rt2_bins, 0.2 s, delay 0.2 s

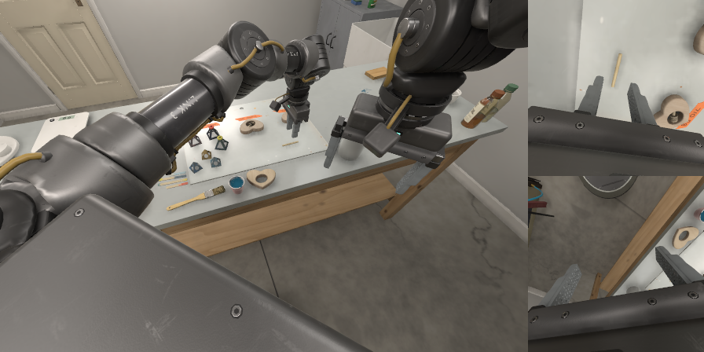R 387 -19 311, 0 0 -100, 0 100 0, 110. L 695 210 77, -1 0 -100, 69 72 0, 37. Camera 118 34 588, 54 27 -80, 45 -89 0

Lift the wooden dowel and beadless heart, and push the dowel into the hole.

0 128 128 128 128 128 128 0 128 127 126 129 127 128 181
